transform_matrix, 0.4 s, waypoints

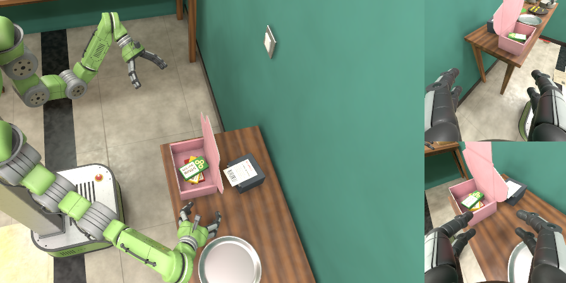R 600 -418 970, 46 67 -58, 83 -56 0, 76, tips 18 -46 147, 18 46 147, -18 46 147, -18 -46 147. L 527 210 960, 45 -69 -57, -83 -55 0, 126, tips 18 72 147, 18 -72 147, -18 -72 147, -18 71 147. Base. Camera 492 -741 2104, 16 45 -88, 97 -25 5
right matrix: 0.326 0.826 0.461 0.600 0.477 -0.564 0.674 -0.418 0.816 0.000 -0.578 0.970; gripper: 0.076; thumb: 0.018 -0.046 0.147; index: 0.018 0.046 0.147; middle: -0.018 0.046 0.147; ring: -0.018 -0.046 0.147
left matrix: 0.318 -0.834 0.451 0.527 -0.475 -0.551 -0.686 0.210 0.820 0.004 -0.572 0.960; gripper: 0.126; thumb: 0.018 0.072 0.147; index: 0.018 -0.072 0.147; middle: -0.018 -0.072 0.147; ring: -0.018 0.071 0.147
base: 0.000 0.000 0.000

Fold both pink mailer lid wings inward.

right matrix: 0.328 0.826 0.458 0.603 0.474 -0.564 0.677 -0.423 0.817 -0.005 -0.576 0.966; index: 0.018 0.047 0.147; ring: -0.018 -0.047 0.147
left matrix: 0.319 -0.834 0.449 0.530 -0.479 -0.551 -0.683 0.205 0.818 0.003 -0.576 0.959
base: -0.002 0.003 -0.002
